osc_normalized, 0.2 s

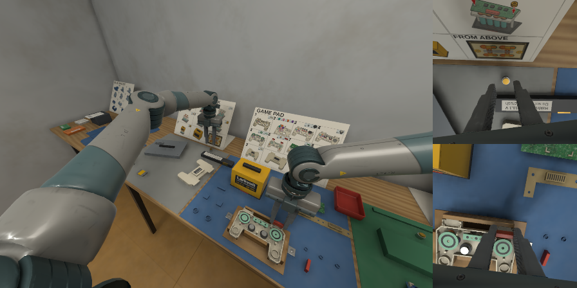R 455 -66 53, 0 0 -100, -16 -99 0, 31. L 794 339 69, 0 0 -100, 2 -100 0, 33. Base. Camera 139 34 544, 77 31 -56, 38 -93 0

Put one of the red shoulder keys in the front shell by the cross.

[0.002, 0.000, -0.023, 0.000, 0.000, 0.000, 0.54, 0.000, 0.000, 0.000, 0.000, 0.000, 0.000, 0.48, 0.000, 0.000, 0.000]
